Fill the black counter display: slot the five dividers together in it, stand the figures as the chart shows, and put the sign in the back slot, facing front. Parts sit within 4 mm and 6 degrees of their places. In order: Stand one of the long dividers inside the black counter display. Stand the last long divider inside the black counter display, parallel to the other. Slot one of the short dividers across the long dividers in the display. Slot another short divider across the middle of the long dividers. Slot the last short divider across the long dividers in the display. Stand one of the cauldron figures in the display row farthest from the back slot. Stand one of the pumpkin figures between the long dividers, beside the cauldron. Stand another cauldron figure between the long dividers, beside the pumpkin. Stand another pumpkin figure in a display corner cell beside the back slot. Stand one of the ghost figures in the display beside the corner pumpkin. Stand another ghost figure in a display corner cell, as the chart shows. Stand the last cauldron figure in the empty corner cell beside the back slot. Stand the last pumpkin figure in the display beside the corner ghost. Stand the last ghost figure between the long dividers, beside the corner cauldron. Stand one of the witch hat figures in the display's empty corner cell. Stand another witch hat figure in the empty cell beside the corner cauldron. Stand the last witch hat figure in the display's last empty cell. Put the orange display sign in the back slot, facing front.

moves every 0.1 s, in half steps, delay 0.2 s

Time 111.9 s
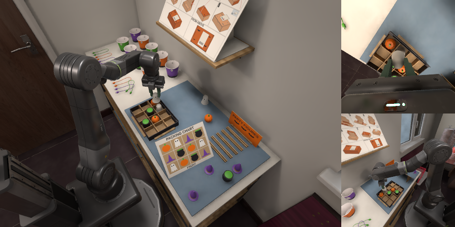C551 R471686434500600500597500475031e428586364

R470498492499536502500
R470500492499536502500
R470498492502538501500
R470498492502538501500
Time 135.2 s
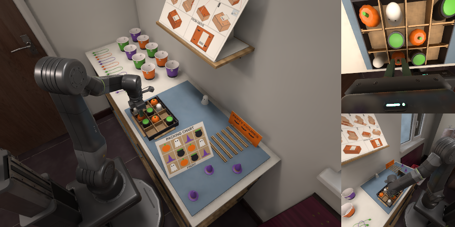C551 R450703416500600500554500416018e420583355

R568476542500510500500
R583484553500512500500
R584492551500512500500
R572498544500512500500
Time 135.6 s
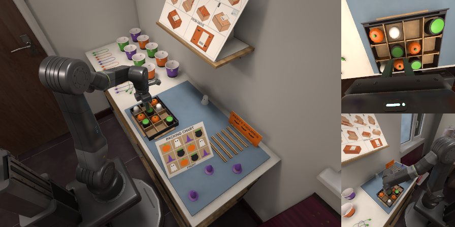C551 R461696423500600500548500412038e423583356

R547506527501508498500
R522512513501504498500
R507508504
hold
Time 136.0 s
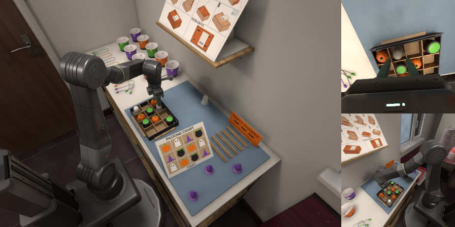C551 R474697431500600500541500409044e430587366

hold
R499500497
hold
hold
R499508497
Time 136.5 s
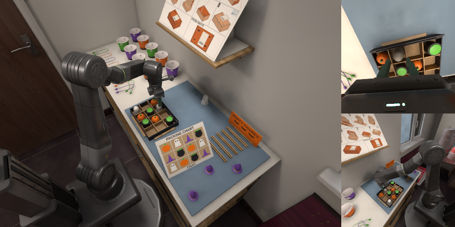C551 R475698432500600500541500409044e431588368

R499522497
R501536498
R499540497
R499534497
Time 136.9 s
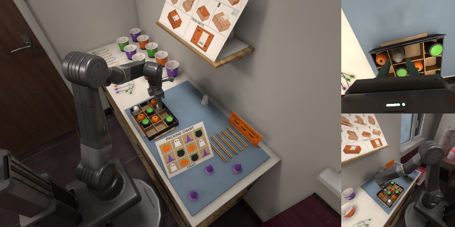C551 R475700432500600500541500409044e431589369

R498522499
hold
hold
hold
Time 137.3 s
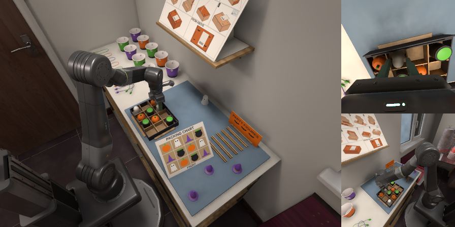C551 R475707432500600500541500409044e433591373

R501498498500500500484
hold
hold
hold
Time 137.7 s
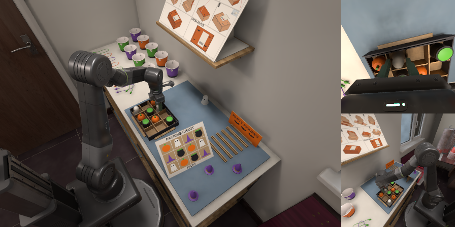C551 R475708432500600500541500409044e433591373

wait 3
R499500497500500500495
hold
hold
R499498497500490500500
R499496497500480500500
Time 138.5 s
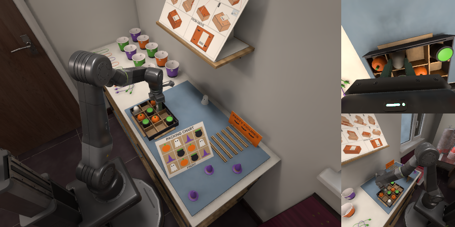C551 R475708432500600500541500409031e433591373

R499496497500476500500
R498496499500474500500
R498500499500474500500
R501502498500476500510
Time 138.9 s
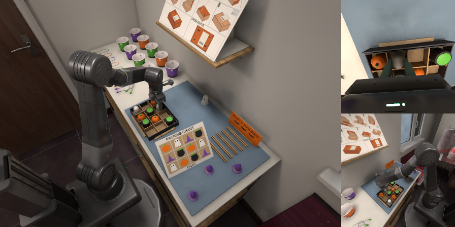C551 R475707432500600500554500416031e433591373

R501502498500486500507
hold
hold
hold
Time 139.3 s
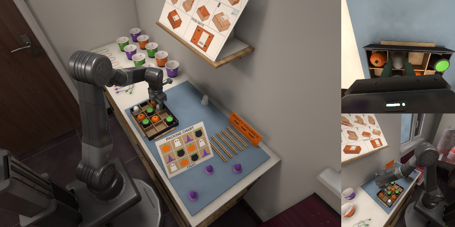C551 R475708432500600500565500424031e433591373

hold
R499498497
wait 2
R499480497
R501460498
R509452501
